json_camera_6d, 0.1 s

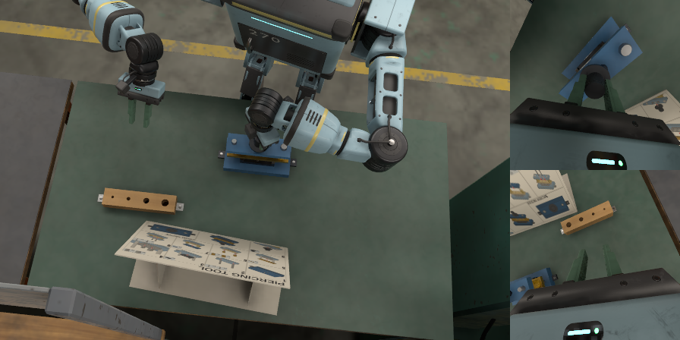R -313 -134 1396, -19 80 57, -96 -26 5, 30. L 14 -85 1459, -5 34 94, 44 85 -28, 32. Base. Camera 2349, 5 -34 -94
{"right": {"position": [-0.313, -0.134, 1.396], "rotation": [-0.189, 0.538, -0.822, -0.964, -0.263, 0.050], "gripper": 0.030}, "left": {"position": [0.014, -0.085, 1.459], "rotation": [0.894, -0.402, 0.197, 0.445, 0.851, -0.281], "gripper": 0.032}, "base": [0.000, 0.000, 0.000]}

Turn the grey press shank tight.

{"right": {"position": [-0.313, -0.134, 1.396], "rotation": [-0.189, 0.538, -0.821, -0.964, -0.263, 0.050], "gripper": 0.030}, "left": {"position": [0.014, -0.084, 1.459], "rotation": [0.999, 0.015, 0.051, 0.004, 0.941, -0.339], "gripper": 0.024}, "base": [0.000, 0.000, 0.000]}
